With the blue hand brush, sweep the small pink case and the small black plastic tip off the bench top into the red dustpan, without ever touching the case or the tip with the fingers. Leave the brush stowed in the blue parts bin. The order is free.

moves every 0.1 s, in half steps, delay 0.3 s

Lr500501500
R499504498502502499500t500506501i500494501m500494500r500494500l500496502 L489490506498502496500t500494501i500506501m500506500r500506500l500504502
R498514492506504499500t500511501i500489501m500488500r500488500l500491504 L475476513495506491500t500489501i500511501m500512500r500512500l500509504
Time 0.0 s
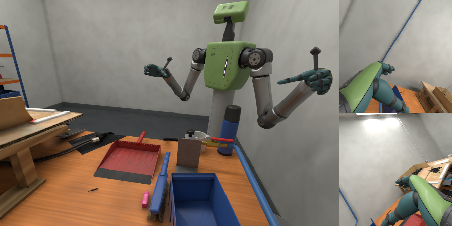C520 R483521481524513404412462473096t515488623i521606624m504606625r487607622l472604602e536580582 L604514377403523487492522597096t515512623i521394624m504394625r487393622l472396602e644580455

R497522486508504498500t500511501i500488501m500488500r500488500 L456460524493512483500t500489501i500512501m500512500r500512500
R495528482511506496500t500512500i500488500m500488500r500488500 L437448535489518476500t500487500i500512500m500512500r500512500
R492534482514508497500t500512500i500489500m500488500r500488500l501495503 L424446540488520475500t500488500i500511500m500512500r500512500l501505503
R491540480517508498500t500512500i500489500m500488500r500488500l501491503e506504483 L415448540487522473500t500488500i500511500m500512500r500512500l501510503
R491542475519510497500t500513500i500489500m500488500r500488500l501487503e495500491 L409456541486522471500t500488500i500511500m500512500r500512500l501513503
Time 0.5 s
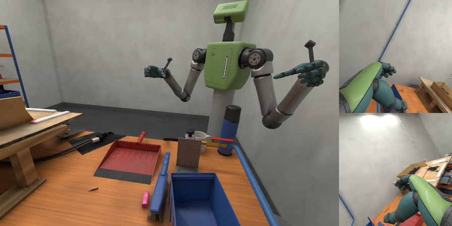C520 R482524479521517404410464474080t515499624i521594626m504595625r488595622l472596606e537581580 L597508381405531492501526597080t515501624i521406626m504405625r487405622l472404606e647577449

R490544474519510494500t500504500i500499500m500499500r500495500l500490501e490498494 L404462541485524472500t500495500i500502500m500501500r500505500
R491544475518510495500t501515498i500493499m500497499r500496500l500492500e488498495 L401470541486524474500t501484498i500507499m500503499r500504500l500507500
R491544475519510497500t500501500i500497500m500496500r500497500l500498500e492500486 L399476537487524473500t500499500i500503500m500504500r500502500l500503500
R488542475519512497500i500499500m500499500l500497500e496500480 L400484534487522473500t500498500i500503500m500502500l500503500
R491540475519510497500t500510499i500493500m500495500e489498481 L403492531487522475500t500488498i500509499m500506499e501378422
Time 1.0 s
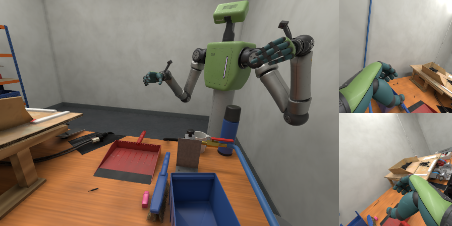C520 R479536473514532406407472476052t515514624i521581626m504581625r488579622l473582609e538581576 L573497393417555506529534590051t515486624i521420626m504419625r488421622l473417609e655560424

R493536479518508495500t500499500i500499500m500499500e484496488 L411496529487520477500t500501500i500501500m500501500r500501500e495380437
R492532482514508497500t500509499i500494500m500497500e484496491 L426502523489518481500i500499500
R491528484512508498500t500494501i500502500m500499500e484496493 L436506517491516484500e466434464
R494526485512506498500i500502500m500499500e484496493 L437508514492516486500e419488469
R491532480516508496500m500501500e480494488 L418514518491518480500e376514470
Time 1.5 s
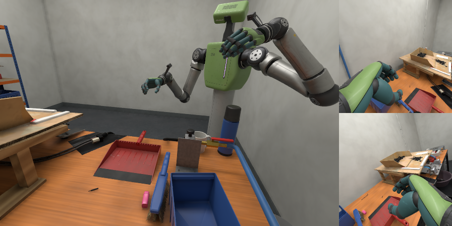C520 R476547467507546412404479481038t515522624i521574625m504577625r488577622l473579609e535581573 L549496402435575513554534577035t515476623i521427625m504424625r488423622l473421609e657528401

R491540475518510495500m500501500e477492483 L402522524488524475500e354512475
R490544474519510494500e484494475 L395530526485526472500
R490544474520512496500e483494473 L399538524484526470500
R490544474520512496500e475490475 L401546520484528470500
R490546474520510496500e468486479 L402554517484528470500
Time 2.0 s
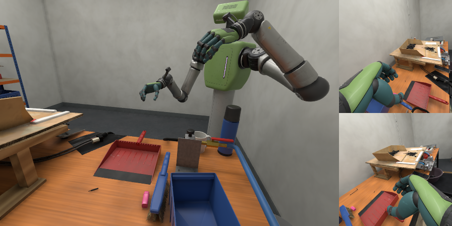C520 R474557461502558419402485486043t515518625i521576625m504577625r488577622l473579609e531580570 L528501407454587516573527562043t515482624i521424625m504423625r488423622l473421609e633522393

R491544475520510496500e465484478 L411562512484528470500
R491546475520512496500e463482475 L415570508484528470500
R491546475519512494500e464480472 L424578503484530470500
R493546474521510493500e465478469 L431586499481530469500
R493542474520510496500e467478468 L442594493481530469500
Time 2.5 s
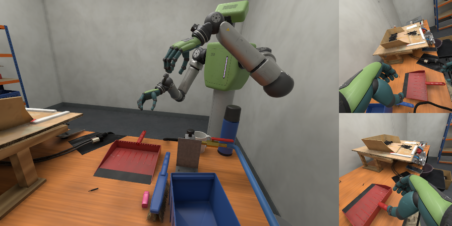C520 R471568455498571430401490493044t515518625i521576625m504577625r488577622l473579609e524577563 L505513411482598510591513540043t515482624i521424625m504423625r488423622l473421609e603520394

R494540476519510497500e468476467 L451598490481530469500
R494540481518510495500e472476470 L465600485482528471500
R494538481518510495500e482482464 L476604481482528471500
R495536482516508496500e495488462 L490600478483526473500
R497532481514508497500 L499592478485524476500
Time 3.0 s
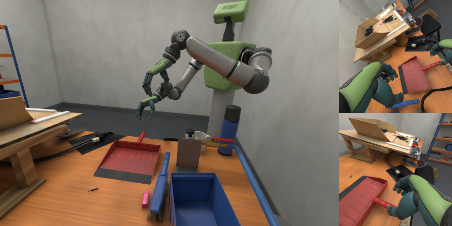C520 R469582448494584446400496503044t515518625i521576625m504577625r488577622l473579609e515571555 L488540410515599492599486510043t515482624i521424625m504423625r488423622l473421609e584519401

R497530486512508498500 L506582478487520480500
R499528485512506498500 L511572478489518483500
R499522489510504497500 L511554483492514489500
R498516492508504498500 L508534489493508492500
L504518495
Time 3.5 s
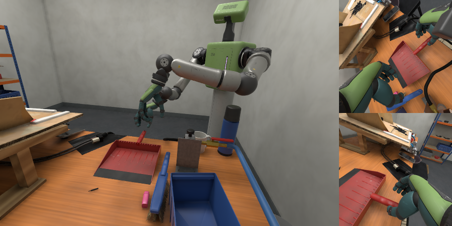C520 R468591444494591458401498511044t515518625i521576625m504577625r488577622l473579609e513568545 L488564403533590473593463492043t515482624i521424625m504423625r488423622l473421609e577522407

hold
R500500500 L502500499500500500500
hold
R500502500 L502502499
R501510497 L510524492
R499518494 L519550485
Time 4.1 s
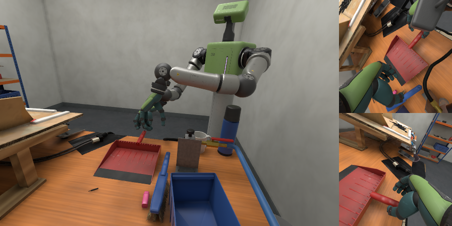C520 R467594443494593463401499513044t515518625i521576625m504577625r488577622l473579609e514566541 L489571401536588468590458488043t515482624i521424625m504423625r488423622l473421609e577525408

R497524490 L526570477501500502500
R497524490 L529580475
R497524490 L529580475
R498524492499500498500 L529576477
R498522492 L525566479
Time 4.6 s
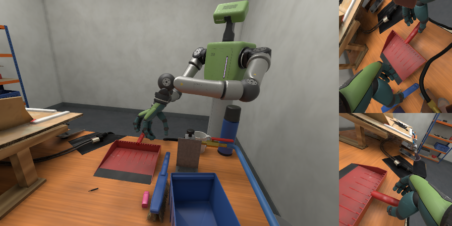C520 R467598442494593463401499513044t515518625i521576625m504577625r488577622l473579609e515567540 L494582397536588468590459488043t515482624i521424625m504423625r488423622l473421609e581529407

R498522492 L522554481e520514498
R498518492 L516544484
R499514494 L514532488
R500508496500502500500 L508518493
hold
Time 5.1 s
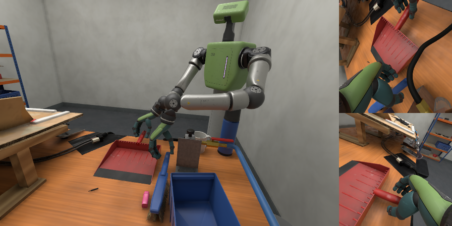C520 R466605439495593463401500513044t515518625i521576625m504577625r488577622l473579609e516567538 L500600391536588468590459488043t515482624i521424625m504423625r488423622l473421609e588536407

L500500500
hold
Rt500503500i500498500m500498500r500497500l500498500 Lt500498500i500502500m500502500r500502500l500501500
Rt500506500i500495500m500495500r500495500l500495500 Lt500496500i500505500m500505500r500505500l500504500
Ri500495500r500495500l500495500 Lr500505500
Rt500505500i500495500m500495500r500495500l500495500 Lt500496500i500505500m500505500r500505500l500504500
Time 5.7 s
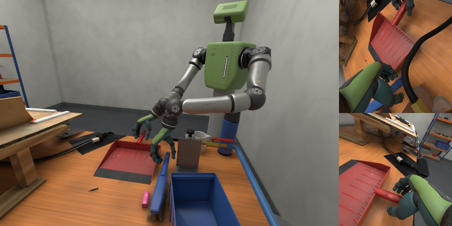C520 R466606438494593463401500514044t515518625i521576625m504577625r488577622l473579609e517566536 L502603390535588468591459488043t515482624i521424625m504423625r488423622l473421609e589538407

Rt500505500i500495500m500495500r500495500l500495500 Lt500497500i500505500m500505500r500505500l500504500
Rt500505500i500495500m500495500r500495500l500495500 Lt500497500m500505500r500505500l500504500
Rt500505500i500495500m500495500r500495500l500495500 Lt500497500i500505500m500505500r500505500l500504500
Rt500505500i500495500m500495500r500495500l500495500 Lt499497500i500505500m500505500r500505500l500504500
Rt500505500i500495500m500495500r500495500l500495500 Lt499496500i500505500m500505500r500505500l500505500
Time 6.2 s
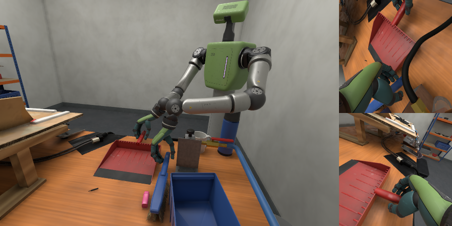C520 R466606439494593463401500514028t515525625i521569625m504569625r488569622l473571609e517566536 L502603390535588468591459488031t515477624i521431625m504431625r488431622l473427609e589538407

Rt499505500i500495500m500495500r500494500l500495500 Li500505500m500505500r500505500l500505500
Rt500502499i500499500m500499500r500499500l500495500 Lt500501500i500499500m500505500r500505500l500505500
Rt500511497i500496499m500499499r500498499l500496500 Lt501496499i500503499m500501499r500505500l500507500
Rt501520493i500492497m500497498r500497499 Lt501487497i500506498m500502499r500503500
Rt502526491i499488496m500495498r500496499 Lt502477494i499511497m500503498
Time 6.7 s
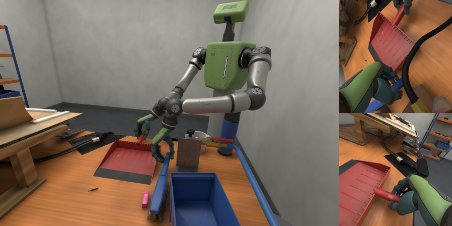C520 R466606439494593463401500514019t515529625i521563626m504563626r487563622l472564609e517566536 L502603390535588468591459488023t515474624i521436626m504437625r488437622l473433609e589538407

Lt502477493i499512496m500505498r500504498
Rm500494498l501498499 Lt502478493i499513496m500507497r500505498l500501500
Ri500488496 Ll500502500
Rr501496499 Li500514496r501505498
Rl500499500 L500502500500500500500
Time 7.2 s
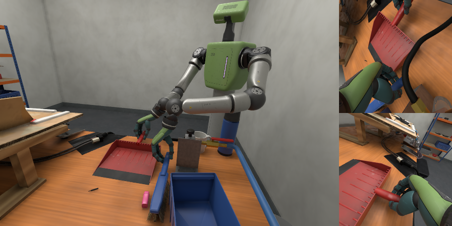C520 R466606439494593463401500514017t515531625i521562625m504563625r487562622l472562609e517566537 L502603390535588468591459488019t515471624i521437625m504437625r487440622l473440609e589538407

Rt502527489i499487495 L497502499t502476492i500515495m501508497r501505498
R494498501502498499500t503533485i499483493m501493497r500495498 L484500495500504500500t503469488i499518493m501509497r501506498
R483496502502494499500t503534485m501492497 L466500491500508500500i499519493
R467496507500490500500i499482493l500498500e475488512 L452500492500512500500t502467486i499520492m500510496l500501500
R453500510500486500500 L448500492498514501500t501468487
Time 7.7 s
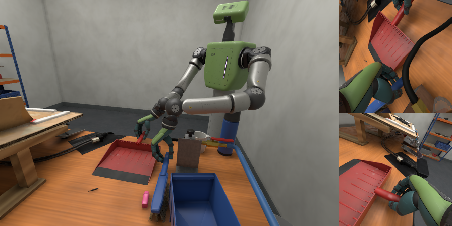C520 R466606439494593463401500514016t516531624i521562625m504562625r488562622l472561609e517566537 L501603390535588468591459487018t515471624i521438626m504438625r488441622l472442609e589538407

R441500512500482500500 L444500494492512502500
R435498511499482498500 L447500499486510503500
R436500512499482498500l501498499 L451500502482510505500t500470488i498522492
R444498510500482500500 L455502502481510506500
R458498507500488500500 L462502502483510507500
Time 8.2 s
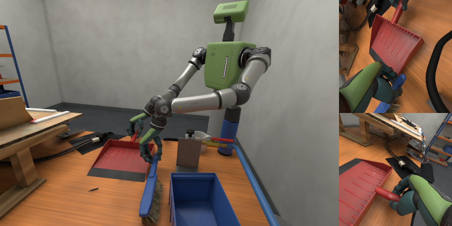C520 R455606441499593463400499501016t516531624i520562625m504562625r487561622l472560609e510563539 L488603388531587462589459480016t517470624i522437626m504439625r488443621l472443609e576535413

R474498503500494500500 L470502503485514506500
R490500503 L479500500490520503500t499471488i500524490m501510495r500501500
R496498502 L486500499496524502500
L495500496499526503500
L502500492499530503500
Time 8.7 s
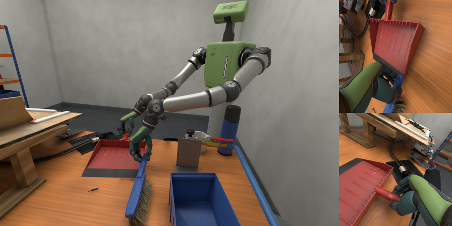C520 R444606442504593463401500489016t516531624i520563625m504562625r487561622l472560609e504559541 L477604388522581446588460476016t517468624i520436626m504439625r488445620l472443609e568534420

L507500492500526500500i495522491m500511495r500504499
Rt502534485l500500501 L504500495500518500500
L503500496
hold
Rl500498499
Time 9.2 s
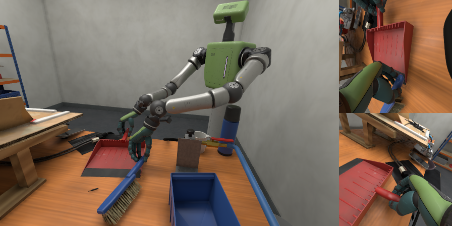C520 R443606442504593463401500489016t516531624i520563625m504562625r487561621l472559609e504559541 L476603386509581442581460457016t515469624i521437626m504438626r488443622l472443609e570535418

hold
R500500500500498500500 L500500500500502500500
R492500498500496500500 L494500501503506501500
R484500495500492500500 L489500501504512503500
R471498493500486500500 L493498499506518506500
R461500492500482500500 L500498496507522508500
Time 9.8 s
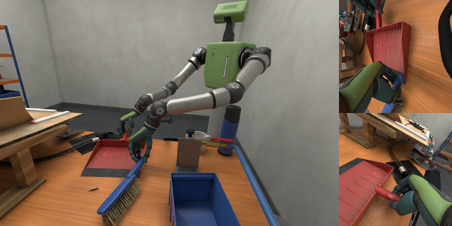C520 R443606442504593463401500488016t516531624i520563625m504562625r487561621l472559609e504559541 L476604386507581442580460454016t515469623i518437626m504438625r488444622l472443609e571535418

R455498488500480500500t501533485r501496499 L507498492508522510500
R454500487500480500500 L510498490508524510500
R457498487500480500500 L516498487506526506500
R461498487500482500500 L516500487505530504500t500472488i502524490m501511495
R473498492500488500500 L516500484502534504500
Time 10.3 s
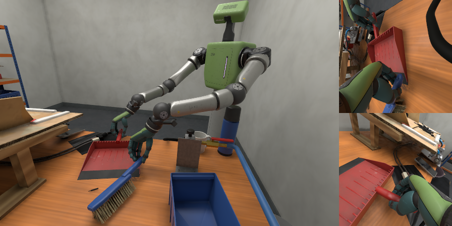C520 R434606440509593464404500474016t516532624i520563625m504562625r487560621l472559609e500553537 L475603385492584446572468439015t515469624i518437626m504439625r488445621l472443609e573536416

R486498496 L516500484501534502500
L516500487500534500500t500471488i497521491
R500500500 L515500490500532500500
Rt500533485m500493497 L512500493502526499500
L508498498502518499500
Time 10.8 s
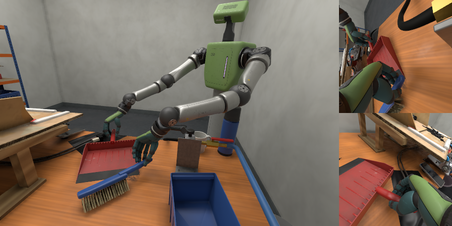C520 R427606438513593466407500463016t516532624i520563625m504562625r488560622l472559609e497543528 L479603381475585453553472420016t514470624i525439626m504439625r488443622l472443609e577536414

L503498501500510500500
L501500502
hold
Lt503470488r500505498
hold
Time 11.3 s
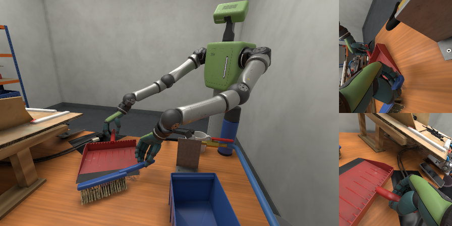C520 R427606438513593466407500463016t516532624i520563625m504562625r488560622l472559609e497543528 L481603380467585459538472412016t514470624i522438626m504439625r487443622l472443609e576535414

L504500498506500506500
L507502496509502513500
L507502496512506514500
L504500498514512513500
L496500509509514509500
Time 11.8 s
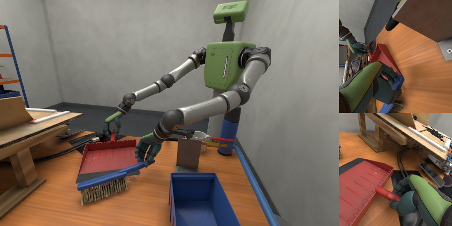C520 R427606438513593466407500463016t516532624i520563625m504562625r488560622l472559609e497543528 L481603380464585461539475411016t514470624i522438626m504439625r487444622l472443609e576536414

L493500520504512503500
Rt499533485 L491500530500514500500
L491498530500516500500
L492496532501516497500
L491494534501516497500
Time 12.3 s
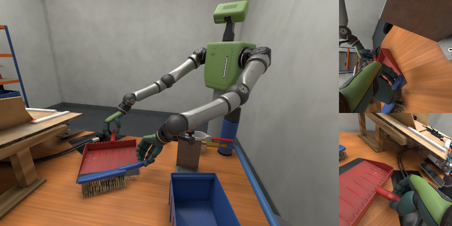C520 R427606438513593466407500463016t516532624i520563625m504562625r488560622l472559609e497543528 L480603383455584471532485406016t514470624i522438626m504439625r487444622l472443609e576536415

L491494537501514497500
L489494538503514496500
L489496538503512494500
L489498538503510494500t503470488i498522491r501504499e484492509
L491502537502508495500e491496505
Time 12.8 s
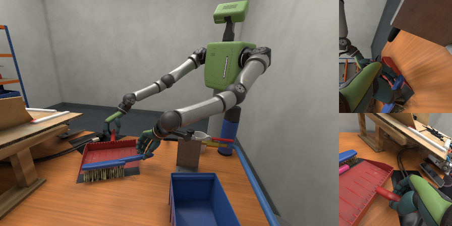C520 R427606438513593466407500463016t515532624i519563625m504562625r488560622l472559609e497543528 L478602392453585478518485403016t515470624i522438626m504439625r487444622l472443609e573536417

L492502536502506495500
L491502534501508497500r501503499
L493500529502510499500
L496500518502508499500
hold
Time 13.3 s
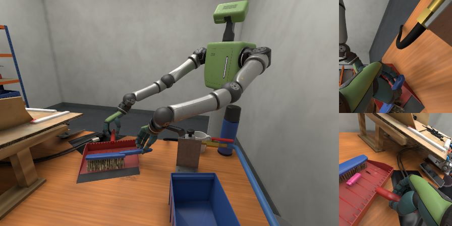C520 R427606438513593466407500463016t515532624i519563625m504562625r488561622l472559609e497543528 L475602401455588482510485402016t515470624i524439626m504439625r487445622l472443609e569535419

hold
L501484502495500491500
L500468504490500482500
L499464510479502479500
L496470514472502479500
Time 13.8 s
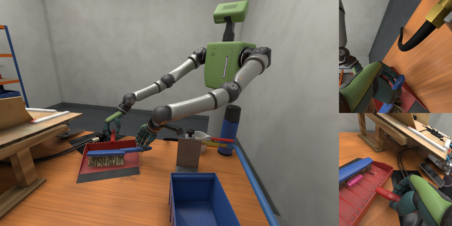C520 R427606438513593466407500463016t515532624i519563625m504562625r488561622l472559609e497543528 L475602405456588484506485401016t516470624i524439626m504439625r488445622l472443609e568535421

L496476514469504481500
L496480514467504482500
L496484514467506482500i496522490r500504498
L496486514467506482500
L496488514466506484500
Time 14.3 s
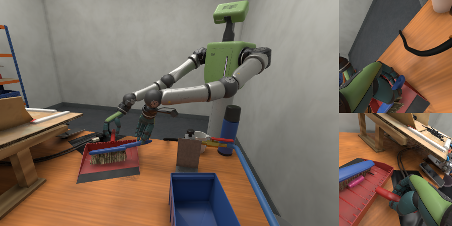C520 R427606438513593466407500463016t515532624i519563625m504562625r488561622l472559609e497543528 L474595407470589467500465406016t515470624i524439626m504439625r488444622l472443609e565529420

L501494513466506484500t503469488r501506498
L500498512466508484500
L500500512465508487500
L501504511465508487500
L503508510465510487500
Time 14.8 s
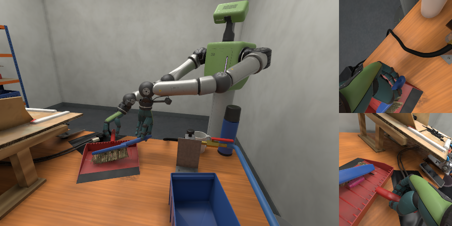C520 R427606437513593466407500463016t515532624i519563625m504562625r488561622l472559609e497543528 L474591410480579441487439422016t515471624i525440626m504440625r487443622l472443609e559525425

L503508510465510490500t505469488i495522490e482498526
L506506511465510490500
Rt498533486m500494498l500499500 L507498508466510491500
L507492508466510491500t503468487i494523489m500508496r501503498
L507484505464508492500
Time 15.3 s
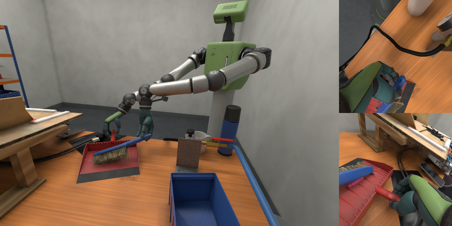C520 R427606438513593466407500463016t515532624i519563625m504562625r488561622l472559609e497543527 L474592412481555419472418451016t516471624i525440625m504440625r488445622l472443609e554525432

L507478505465510494500e499510510
L506466503465510494500t505468487i497521490r500505498e502508504
L507458501466510496500i498519491e501502497
L505440502474508498500
L504434500486504499500t509467487i500516494r501508497
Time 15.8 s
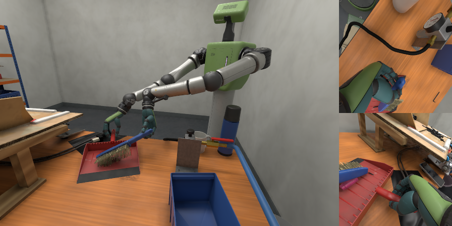C520 R427606438513593466407500463016t515531625i519563625m504562625r488561622l471559609e497543528 L476587413475528407463409483016t513472624i522441625m504440625r488442622l472443609e552526436

L502452499493500499500
Lt509466487i499517493m501508497
hold
hold
L516498471495492503500
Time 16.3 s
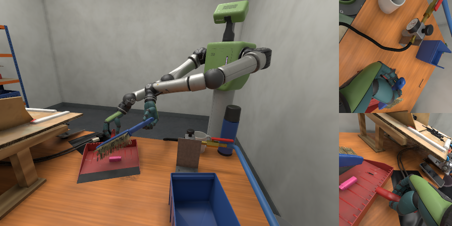C520 R427606438513593466407500463016t515531625i519563625m504562625r488561622l471559609e497543528 L477573413472513405459409499016t514472624i520441625m504440624r487443622l472443609e552522433

L533498439491482505500
L544492419487472505500
L550486416487466505500
L551480419485464506500
R503500501 L551478426485464506500
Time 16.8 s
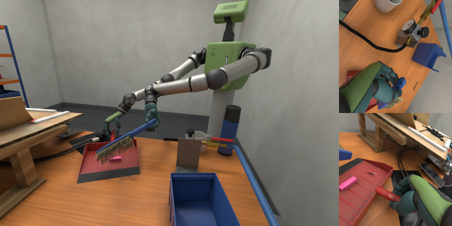C520 R427606438513593466407500463016t515531625i519563625m504562625r488561622l471559609e497543528 L481573406478510403460408500016t514472625i522441625m505440625r488443622l472443609e554523431

R514500501500504500500 L550476434486464508500
R528500501500508500500 L549474436486464508500
R537500500500512500500 L551472440486464508500
R541500500500514500500e508532532 L550474445489464508500
R546500500500514500500 L551476447490464510500
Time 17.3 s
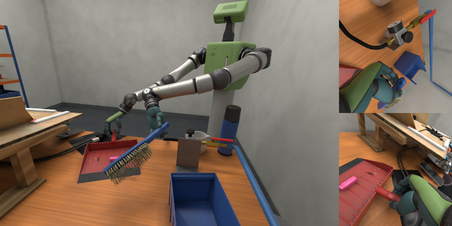C520 R429606438513593465406500465016t515532625i519563625m504562625r488561622l471559609e497544529 L497567384514497401465406498016t514472625i522442625m505440625r488443622l472443609e557522426

R545498503499514498500 L552476449491462509500
R546498500499514498500 L554478450494462510500t508466486i498518492
R544498501500514500500 L557482450497464511500
R544500501500514500500 L562492450504466511500
R544500501500514500500 L564506454513470511500i500516493m500507498
